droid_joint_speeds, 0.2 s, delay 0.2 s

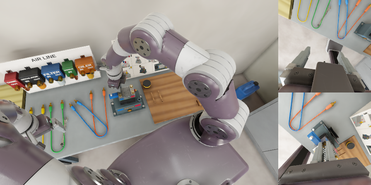R joints -22 39 29 79 0 34 155, 465 -24 211, -1 -1 -100, 73 -69 0, 12. L joints 24 3 36 107 0 34 -24, 352 317 321, 0 0 -100, 0 -100 0, 94. Torso joints 868. Base. Camera 63 97 906, 41 -25 -88, -52 -85 0

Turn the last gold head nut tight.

[0.00, -0.01, 0.00, 0.01, 0.00, 0.00, 0.00, 0.71, 0.00, -0.01, 0.00, 0.01, 0.00, 0.00, -0.01, 0.00, 0.000, 0.000, 0.000, 0.00]
